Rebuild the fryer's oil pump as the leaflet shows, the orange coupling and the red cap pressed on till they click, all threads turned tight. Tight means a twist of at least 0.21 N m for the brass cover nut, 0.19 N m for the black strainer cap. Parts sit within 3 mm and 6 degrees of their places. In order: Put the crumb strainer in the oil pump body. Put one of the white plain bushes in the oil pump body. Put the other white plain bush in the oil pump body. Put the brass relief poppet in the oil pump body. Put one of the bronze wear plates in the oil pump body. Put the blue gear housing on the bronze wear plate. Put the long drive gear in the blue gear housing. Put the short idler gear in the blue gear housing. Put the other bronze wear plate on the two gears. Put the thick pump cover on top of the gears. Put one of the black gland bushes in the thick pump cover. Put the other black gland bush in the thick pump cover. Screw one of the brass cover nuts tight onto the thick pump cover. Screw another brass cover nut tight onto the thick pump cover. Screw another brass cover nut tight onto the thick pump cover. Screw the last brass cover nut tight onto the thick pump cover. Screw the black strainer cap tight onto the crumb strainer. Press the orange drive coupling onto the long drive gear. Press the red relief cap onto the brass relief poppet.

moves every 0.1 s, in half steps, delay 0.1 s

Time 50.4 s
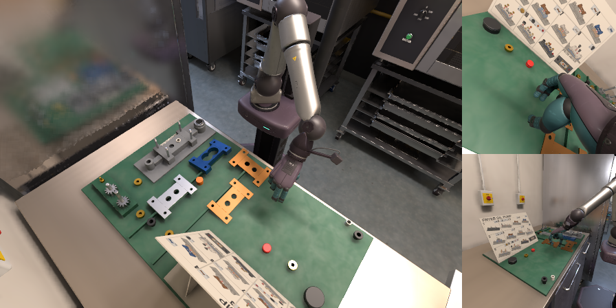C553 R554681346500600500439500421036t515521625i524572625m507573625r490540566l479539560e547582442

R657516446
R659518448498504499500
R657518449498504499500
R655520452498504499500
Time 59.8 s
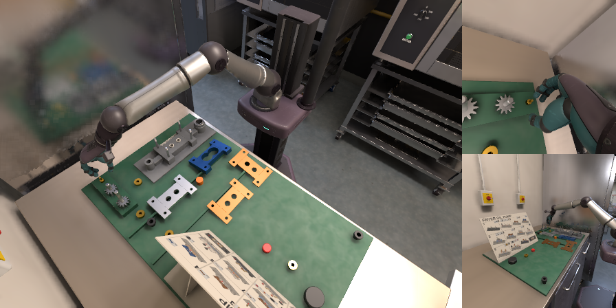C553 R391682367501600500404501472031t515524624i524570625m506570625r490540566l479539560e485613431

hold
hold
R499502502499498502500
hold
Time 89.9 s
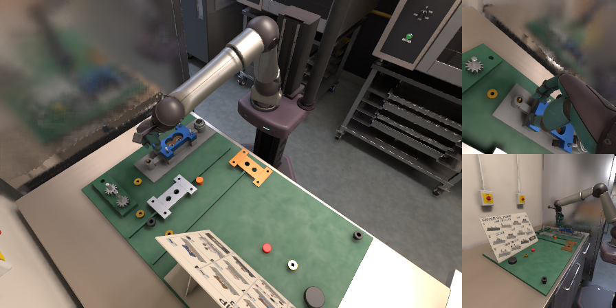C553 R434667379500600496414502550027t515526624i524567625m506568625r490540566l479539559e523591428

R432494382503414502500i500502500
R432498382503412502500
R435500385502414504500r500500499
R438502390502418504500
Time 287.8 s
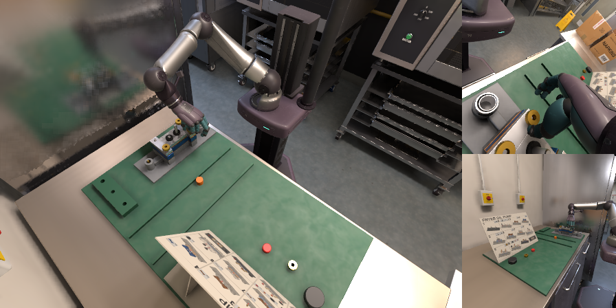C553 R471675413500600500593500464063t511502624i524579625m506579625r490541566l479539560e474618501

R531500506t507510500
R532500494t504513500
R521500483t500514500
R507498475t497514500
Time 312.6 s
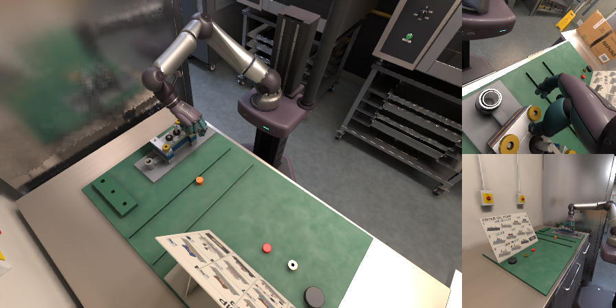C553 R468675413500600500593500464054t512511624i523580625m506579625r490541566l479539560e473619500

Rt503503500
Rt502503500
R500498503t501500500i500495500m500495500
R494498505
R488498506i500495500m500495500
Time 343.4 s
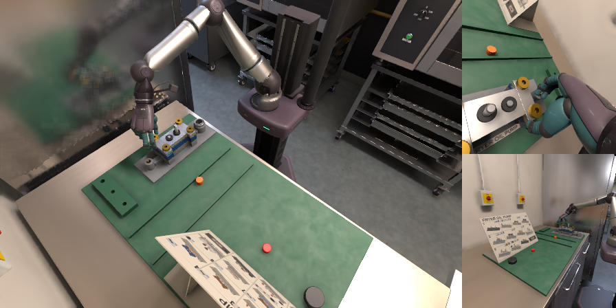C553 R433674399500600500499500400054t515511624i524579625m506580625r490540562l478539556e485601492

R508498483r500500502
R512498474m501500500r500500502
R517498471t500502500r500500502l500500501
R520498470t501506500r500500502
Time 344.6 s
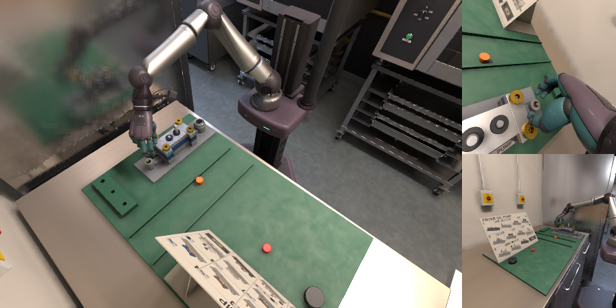C553 R432674391500600500499500400036t518528622i524579625m507580625r490540566l479539559e482602486

R484502531t493488501
R494504534t496485502
R511504529t500482502
R525502517t504482502
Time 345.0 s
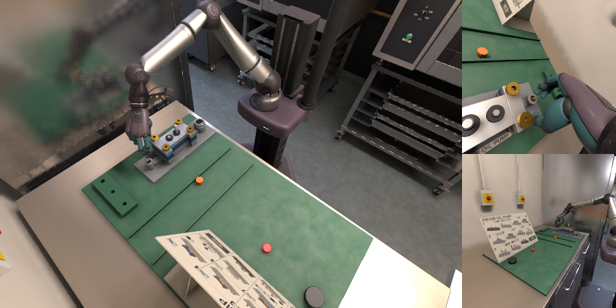C553 R429674395500600500499500400041t507523623i524579625m507580625r490540566l479539559e483602489

R530500500t507488501
R527498491t508494501
R525498484t508499501
R522498481t506504500
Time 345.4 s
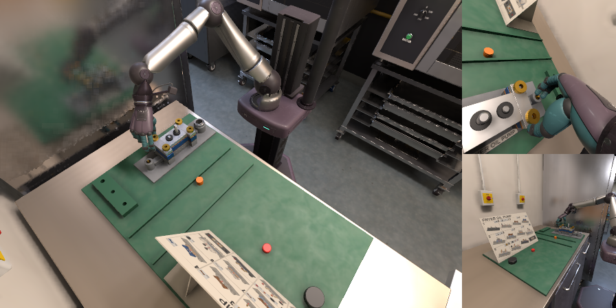C553 R433674396500600500499500400061t512504624i524579625m507580625r490540566l479539559e485601489

R518498473t506508500
R510498470t504512500
R494498475t501515500
R479498489t498516500
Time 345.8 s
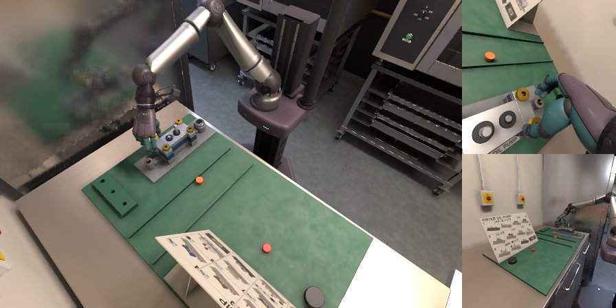C553 R436674392500600500499500400060t521504624i524579625m507580625r490540566l479539559e484600487

R473500502t494514500
R473500512t492509500
R473500519t490502500
R475502523t488496500
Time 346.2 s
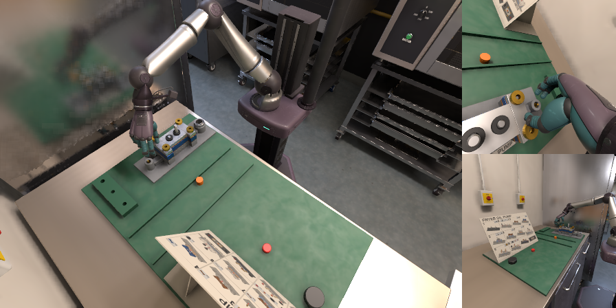C553 R433674391500600500498500400039t523525623i524579625m507580625r490540566l479539559e483602486

R481502531t488490501
R492504537t490485501
R508504532t495481502
R524504518t500479502
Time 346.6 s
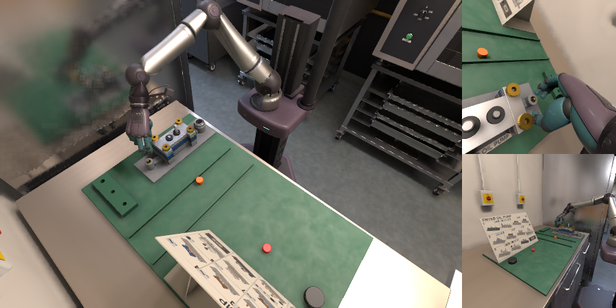C553 R430674395500600500498500400039t507526622i524579625m507580625r490540566l479539559e483602488

R529502502t505484501
R526498489t507492501
R522498484t508498500
R521498483t507503501
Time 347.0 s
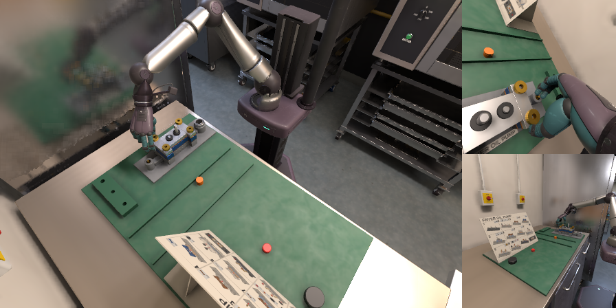C553 R433675396500600500499500400061t510503624i524579625m507580625r490540566l479539559e485601489

R517500478t507508501
R509498472t506512501
R494498475t504516500
R480498487t500518500e480516493
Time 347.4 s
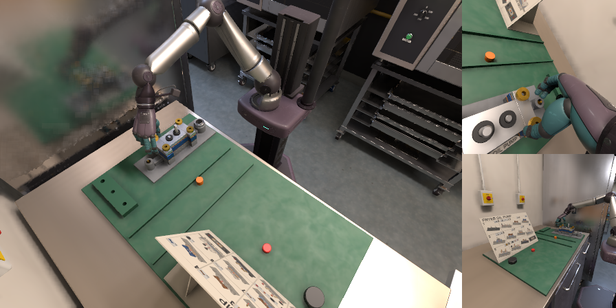C553 R436675392500600500499500400063t520502624i524579625m507580625r490540566l479539559e484600487

R474500501t495517499
R473500512t493511499
R473500519t491505499
R475500523t489498500
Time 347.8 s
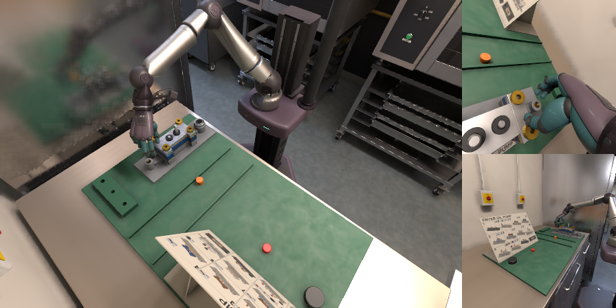C553 R433674391500600500499500400040t523525623i524579625m507580625r490540566l479539559e482602487

R480502530t488492501
R490502535t489487502
R506504532t492482503
R521504521t498478503
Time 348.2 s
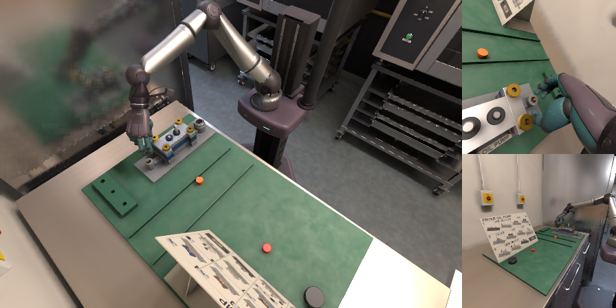C553 R430674394499600500499500400035t508529622i524579625m507580625r490540566l479539559e482603489

R528504506t504480502
R528500493t508487501
R524498485t509495500
R522498481t508501500
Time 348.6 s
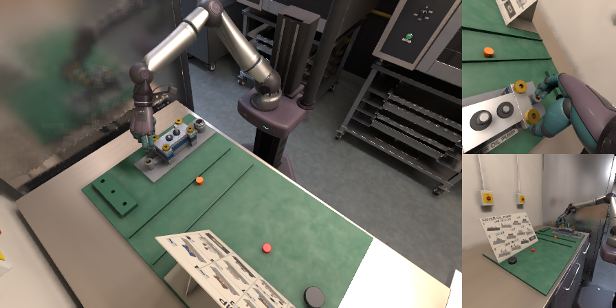C553 R433675396500600500499500400061t509504624i524579625m507580625r490540566l479539559e484601490

R517498475t508507501
R507498470t505510501
R493498477t502513500
R479500489t499516500
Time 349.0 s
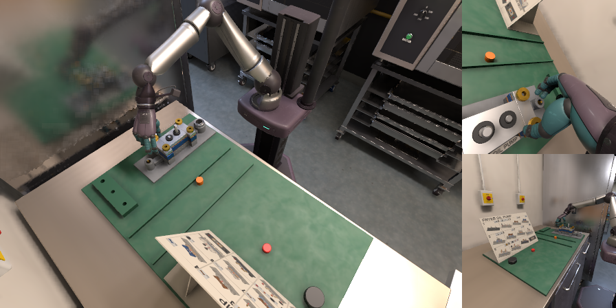C553 R436675392500600500499500400062t520502624i524579625m507580625r490540566l479539559e484601487

R473500502t495515500
R471500511t493511499
R471500518
R472500524t488500500
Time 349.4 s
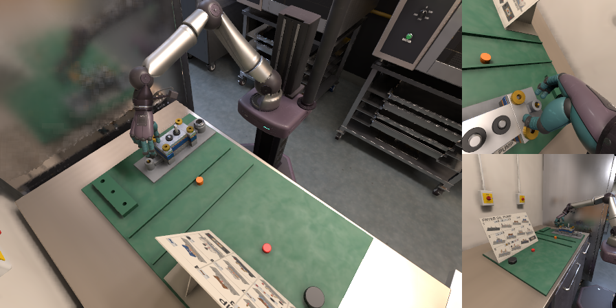C553 R433674391500600500498500400042t525523623i524579625m507580625r490540566l479539559e482602486

R480502533t486494501
R491504538t486488502
R507504540t490482502
R520504536t496478502
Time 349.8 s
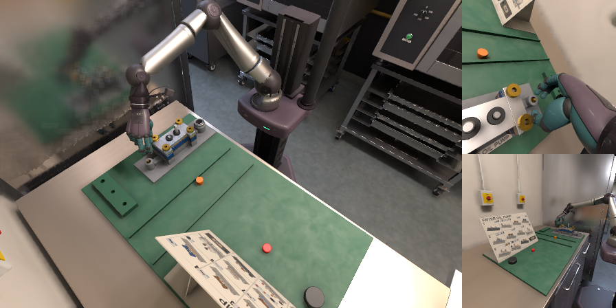C553 R430674394499600500498500400035t508529622i524579625m507580625r490540566l479539559e483602489

R522502524t503481501
R516500512t506489501
Rt507499501
Rt506505501
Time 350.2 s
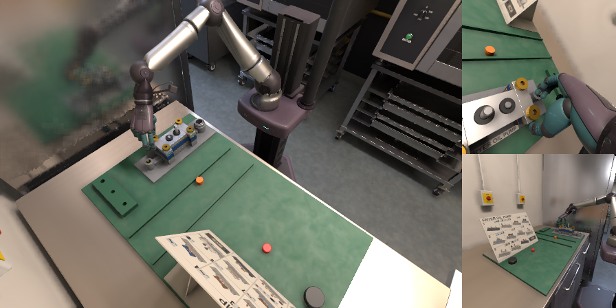C553 R433675398500600500499500400057t510507624i524579625m507580625r490540566l479539559e485601491

Rt504507500
hold
R505498494
R509498482
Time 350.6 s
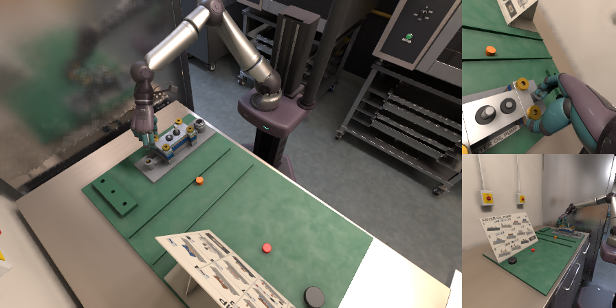C553 R433675398500600500499500400051t514513624i524579625m507580625r490540566l479539559e485601491

R516498472t501502500
R522498471
R520498470t502508500
R514498465t503513500
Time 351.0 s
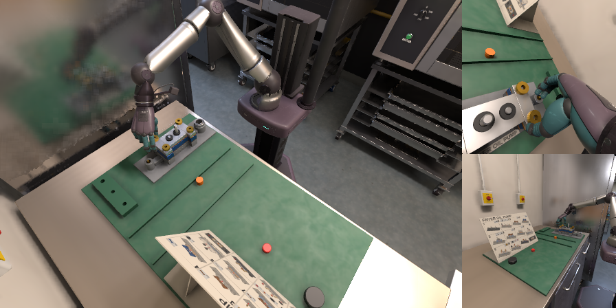C553 R434675396500600501499501400060t514504624i524579625m507580625r490540566l479539559e485600489

R501498466t501516500
R484498478t498518500
R472500494t495514499
R471500508t493507499
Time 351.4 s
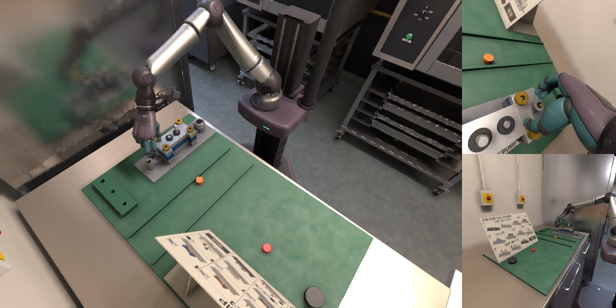C553 R435675390500600500499500400045t520520624i524579625m507580625r490540566l479539559e483601486

R474500518t494500500
R477500523t495495500
R481500528t495490501
R489502534t496486501
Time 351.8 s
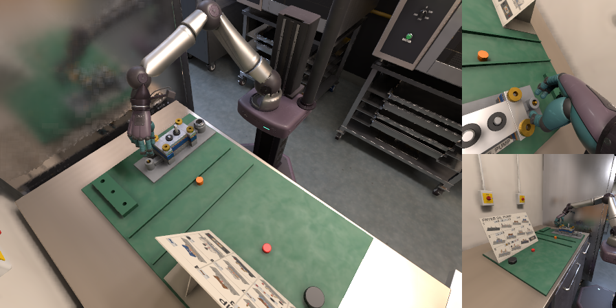C553 R431674392500600500499500400035t515529622i524579625m507580625r490540566l479539559e482603487

R503502532t498483502
R521504526t501480502
R530502510t505482502
R531500496t508488501
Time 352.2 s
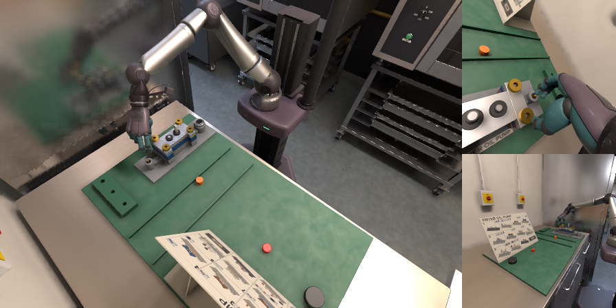C553 R431675396500600500499500400051t508513624i524579625m507580625r490540566l479539559e484602490

R527500488t507496500
R523498483t505501500
R520500477t504506500
R512498471t502509500
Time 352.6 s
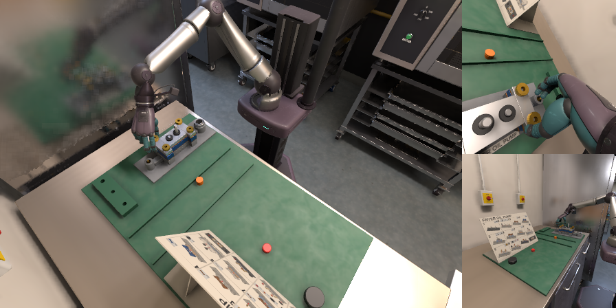C553 R435675395500600500499500400062t516502624i524579625m507580625r490540566l479539559e485600489

R499498472t501512500
R482498484t498513500
R472500497t495513500
R471500508t492511500
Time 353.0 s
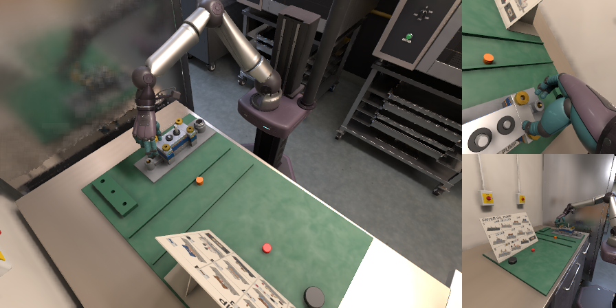C553 R435675391500600500499500400053t523511624i524579625m507580625r490540566l479539559e483601486

R469500517t490506500
R472500524t488500500
R477502530t489493501
R486502537t491488501e498510526
